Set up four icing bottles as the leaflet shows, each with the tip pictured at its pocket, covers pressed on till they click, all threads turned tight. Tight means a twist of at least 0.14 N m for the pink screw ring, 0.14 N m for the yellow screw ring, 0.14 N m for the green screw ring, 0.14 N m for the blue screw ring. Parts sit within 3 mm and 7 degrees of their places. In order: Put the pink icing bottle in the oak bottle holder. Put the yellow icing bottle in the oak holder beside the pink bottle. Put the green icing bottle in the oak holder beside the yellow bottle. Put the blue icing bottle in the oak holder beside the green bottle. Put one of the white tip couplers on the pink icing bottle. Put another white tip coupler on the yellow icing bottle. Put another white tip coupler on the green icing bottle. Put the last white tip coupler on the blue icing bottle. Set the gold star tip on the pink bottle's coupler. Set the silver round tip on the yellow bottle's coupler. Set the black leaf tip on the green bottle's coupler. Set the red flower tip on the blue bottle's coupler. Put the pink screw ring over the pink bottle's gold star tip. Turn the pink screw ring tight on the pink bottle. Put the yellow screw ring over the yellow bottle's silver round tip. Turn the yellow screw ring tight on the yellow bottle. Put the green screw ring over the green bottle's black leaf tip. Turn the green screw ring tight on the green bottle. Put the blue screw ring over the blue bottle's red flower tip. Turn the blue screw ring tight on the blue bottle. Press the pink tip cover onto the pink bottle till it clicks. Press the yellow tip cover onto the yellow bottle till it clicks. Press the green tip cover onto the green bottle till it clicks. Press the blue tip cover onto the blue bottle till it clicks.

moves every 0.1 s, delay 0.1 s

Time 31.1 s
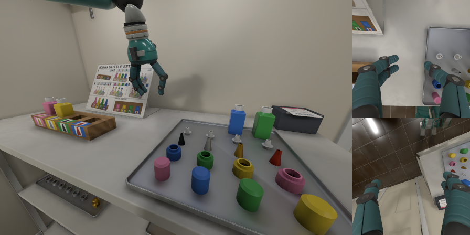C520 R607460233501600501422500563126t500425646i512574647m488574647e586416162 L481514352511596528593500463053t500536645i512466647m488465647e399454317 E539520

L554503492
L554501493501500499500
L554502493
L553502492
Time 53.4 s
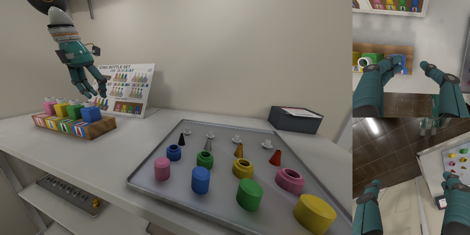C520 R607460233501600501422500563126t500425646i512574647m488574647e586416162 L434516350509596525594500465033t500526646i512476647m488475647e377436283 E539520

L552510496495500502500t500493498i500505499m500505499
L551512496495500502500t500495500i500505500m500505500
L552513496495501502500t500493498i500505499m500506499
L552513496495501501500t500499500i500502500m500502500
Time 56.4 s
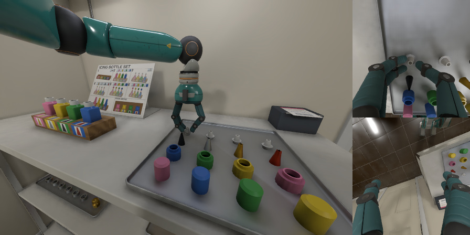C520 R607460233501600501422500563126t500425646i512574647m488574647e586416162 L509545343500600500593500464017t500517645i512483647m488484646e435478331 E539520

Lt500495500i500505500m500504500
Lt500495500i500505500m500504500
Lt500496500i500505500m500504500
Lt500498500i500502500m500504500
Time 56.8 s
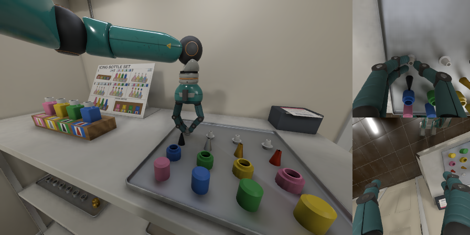C520 R607460233501600501422500563126t500425646i512574647m488574647e586416162 L509545343500600500593500464007t500512645i512488647m488488646e435478330 E539520

Lt500501500i500500499m500504500
Li500500499m500504500
Lm500505500
Lt500497499i500502500m500500499
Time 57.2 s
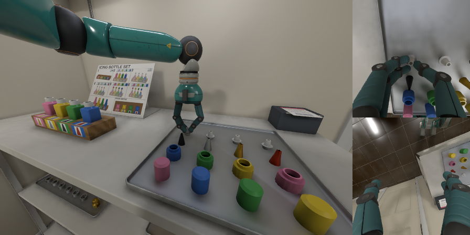C520 R607460233501600501422500563126t500425646i512574647m488574647e586416162 L509545343500600500593500464005t500513646i512488647m488493646e435478330 E539520

Lt500494498i500505499m500502499
Lt500496498i500504499m500499499
Lt500497499
Li500504498
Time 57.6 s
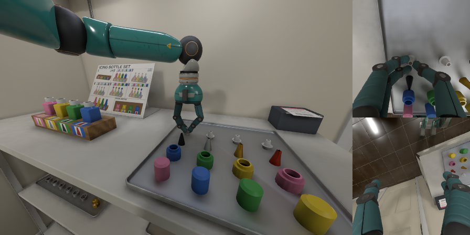C520 R607460233501600501422500563126t500425646i512574647m488574647e586416162 L509545343500600500593500464002t500511645i512489647m488494645e435478330 E539520

hold
hold
L500488500t500497499m500501500
L498474500i500504499
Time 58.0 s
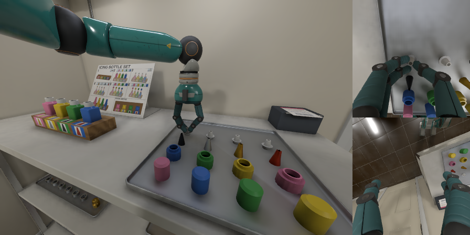C520 R607460233501600501422500563126t500425646i512574647m488574647e586416162 L508545343500600500593500464003t500511645i512489647m488493645e435478330 E539520

L488464502
L476463504
L464468507t500497499i500505498
L454477509e459478490
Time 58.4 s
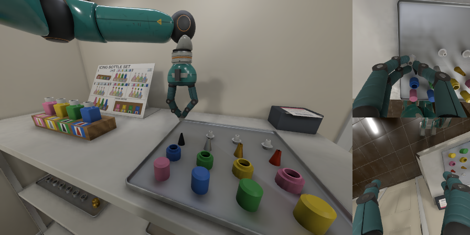C520 R607460233501600501422500563126t500425646i512574647m488574647e586416162 L501530344501600500593500464002t500511645i512489647m488494645e429471330 E539520

L448484510t500496499i500506498m500501500
L447488511
L446491511
L446493511
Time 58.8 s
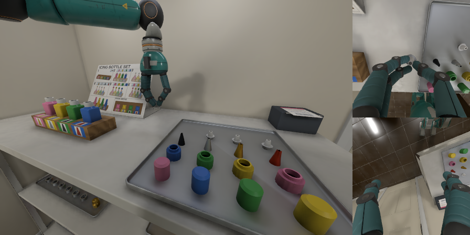C520 R607460233501600501422500563126t500425646i512574647m488574647e586416162 L479523349501600500593499464001t500510645i512489647m488495645e411463324 E539520

L446493511t500495498i500507497
L446492511m500501499
L446492511
L447492511
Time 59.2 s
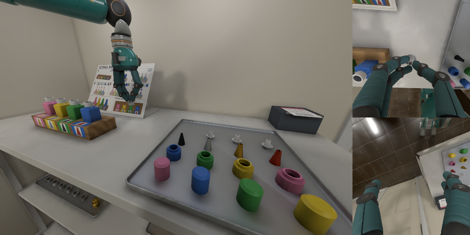C520 R607460233501600501422500563126t500425646i512574647m488574647e586416162 L455519354501600500593499464001t500510645i512489647m488496645e395455314 E539520

L446493511
L446493512
L446492512501500501500i500508497
L447492511t500495498m500501500
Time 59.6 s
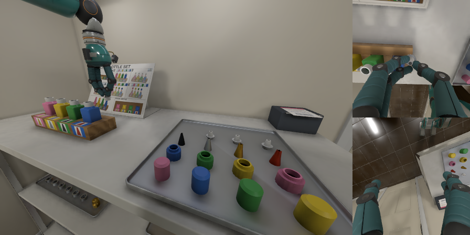C520 R607460233501600501422500563126t500425646i512574647m488574647e586416162 L431516359500600500593500464000t500510645i512489647m488496644e385447303 E539520

L447492511
L446492511500500500500
L446493511t500494498e494497490
L446493512
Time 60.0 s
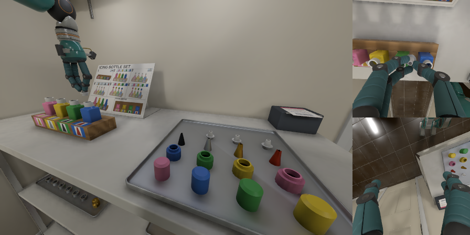C520 R607460233501600501422500563126t500425646i512574647m488574647e586416162 L407513364500600500593500464000t500510645i512489647m488497644e382441295 E539520

L446492512
L446493511
L446495511
L448497511
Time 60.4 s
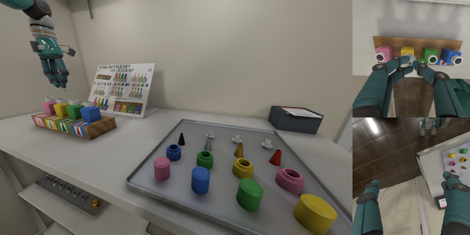C520 R607460233501600501422500563126t500425646i512574647m488574647e586416162 L384509369500600500593500464000t500510645i512489647m488497644e381442294 E539520

L455501510
L464506508
L477507505501500500500
L489507502
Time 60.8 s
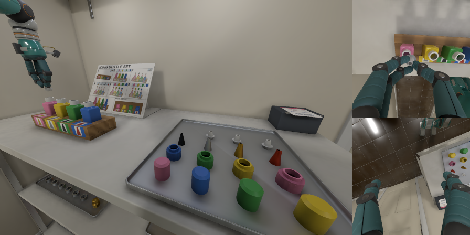C520 R607460233501600501422500563126t500425646i512574647m488574647e586416162 L366510372500600499593500464000t500510645i512489647m488497644e383446299 E539520

L496505501
L499503500
hold
L500501500
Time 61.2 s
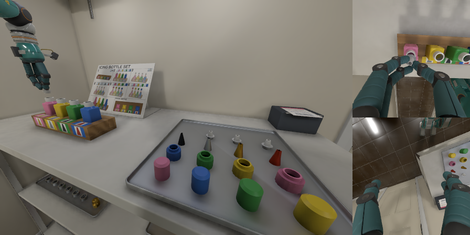C520 R607460233501600501422500563126t500425646i512574647m488574647e586416162 L364512372500600500593500464000t500510645i512489647m488497644e383447300 E539520

hold
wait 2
L501504500500500502500
L502507499499500504500
L502508499
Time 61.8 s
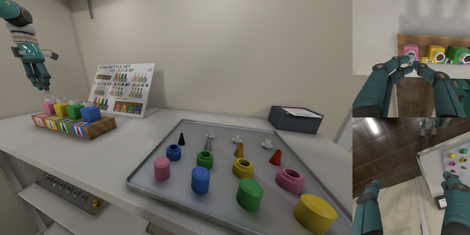C520 R607460233501600501422500563126t500425646i512574647m488574647e586416162 L364513373499600500593501464000t500510645i512489647m488497644e383447300 E539520

L501506500
L500504500
hold
hold
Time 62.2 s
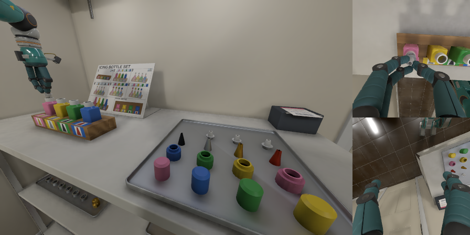C520 R607460233501600501422500563126t500425646i512574647m488574647e586416162 L364516372496600499593503464000t500510645i512489647m488497644e383447300 E539520

hold
L500503500
L500506500
L500507500
L500506500
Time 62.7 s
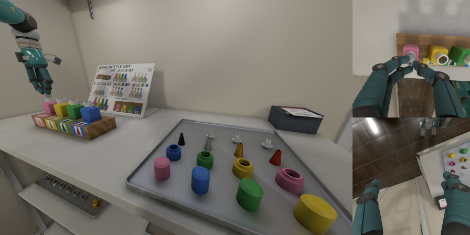C520 R607460233501600501422500563126t500425646i512574647m488574647e586416162 L364517372497600499593503464000t500510645i512489647m488497644e383448300 E539520

L500504500
L500503500
hold
hold
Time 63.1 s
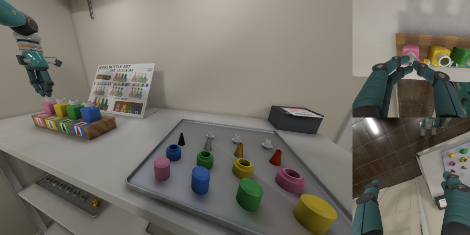C520 R607460233501600501422500563126t500425646i512574647m488574647e586416162 L364519372496600499593503464000t500510645i512489647m488497644e383448301 E539520

Lt500497498i500507497
L500500500t500499499i500502499
Lt500501500i500499500m500499500
Lt500502500i500498500m500497500
Lt500503500i500497500m500496500
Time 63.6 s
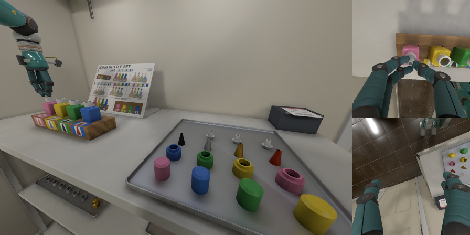C520 R607460233501600501422500563126t500425646i512574647m488574647e586416162 L364519372496600499593503464001t500511645i512488647m488497644e383448301 E539520

Lt500504500i500496500m500495500
Lt500507500i500493500m500489501
Li500496500m500490502
L500493500500499499500m500491502
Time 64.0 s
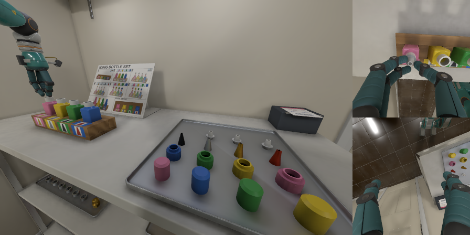C520 R607460233501600501422500563126t500425646i512574647m488574647e586416162 L364519372496600499593503464010t500515645i512484647m488492644e383448300 E539520

L500482500499499498500
L508475498499500497500m500497501
L523475495
L536481491t500498500i500502500m500501500
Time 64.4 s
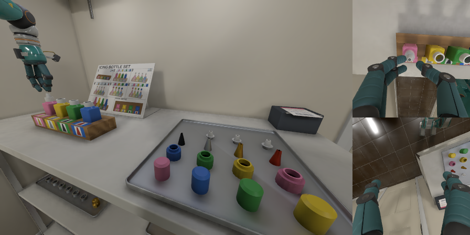C520 R607460233501600501422500563126t500425646i512574647m488574647e586416162 L366513372499600499594500465019t500519645i512482647m488483646e383447300 E539520

L546492489t500495499i500505499m500504499
L551501489t500498500i500502500m500502500
L552507489t500501500m500500501e497497493
L551509488i500499500m500499500e498500497
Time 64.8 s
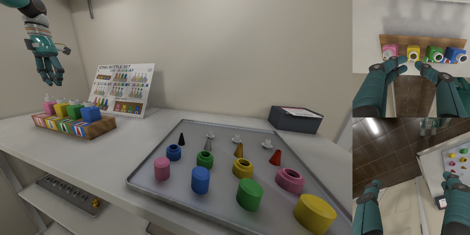C520 R607460233501600501422500563126t500425646i512574647m488574647e586416162 L384508368499600499593500465014t500516645i512485646m488485646e381441294 E539520

L551510488m500499500
L551510488
L551510489
L551510489
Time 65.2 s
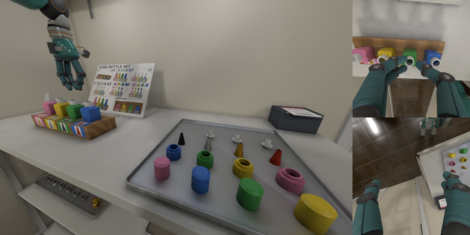C520 R607460233501600501422500563126t500425646i512574647m488574647e586416162 L407512363499600499594500465017t500518645i512484646m488484646e381441294 E539520

L551510489500500500500
L551511489
L551510488
L551510488
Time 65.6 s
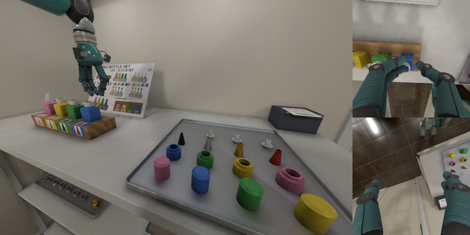C520 R607460233501600501422500563126t500425646i512574647m488574647e586416162 L429517358499600499593500465017t500518645i512484646m488484646e384445300 E539520

L551510489
L551510489
L551510489e524517525
L551510489
